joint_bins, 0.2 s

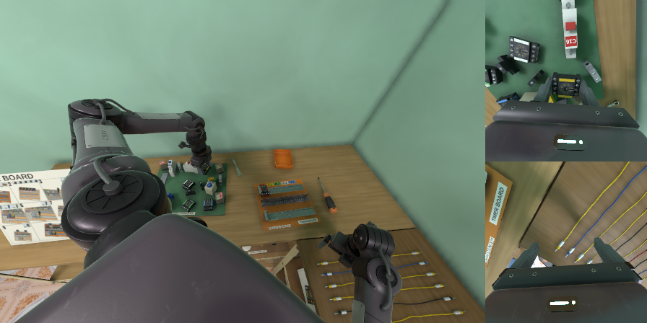R joints 0 -2 -15 103 -10 -104 25, 432 -102 59, 0 0 -100, 0 -100 0, 110. L joints 79 85 -108 84 -61 2 22, 365 559 67, 0 1 -100, 92 38 1, 51. Torso joints 804. Base. Head 43 48. Camera 113 58 713, 49 45 -75, 68 -73 0

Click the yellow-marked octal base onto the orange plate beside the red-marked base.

129 128 128 127 128 128 128 255 139 131 141 140 104 124 110 96 128 128 128 128 128 128
